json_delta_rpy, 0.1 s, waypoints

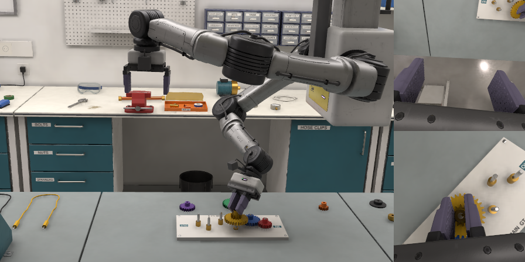R 346 116 86, 45 56 -70, 78 -63 0, 17. L 614 167 466, 0 0 -100, -99 12 0, 94. Camera 552 1506 746, -5 -96 -29, -100 5 2

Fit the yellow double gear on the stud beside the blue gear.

{"right": {"position": {"x": -0.2, "y": 0.2, "z": -7.6}, "rotation": {"roll": 0.0, "pitch": 0.0, "yaw": -0.5}, "grip": 0.00}}
